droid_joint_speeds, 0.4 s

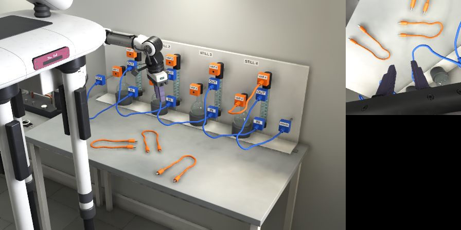R joints -43 108 78 128 -105 -83 -52, 591 -170 257, 11 -9 -99, 57 82 -1, 32. Torso joints 678. Base. Camera -814 -1066 999, 77 46 -44, 51 -86 1

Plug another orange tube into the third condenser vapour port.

[0.01, -0.06, 0.00, 0.06, 0.04, 0.02, 0.18, 0.71, 0.000, 0.000, 0.000, 0.000]
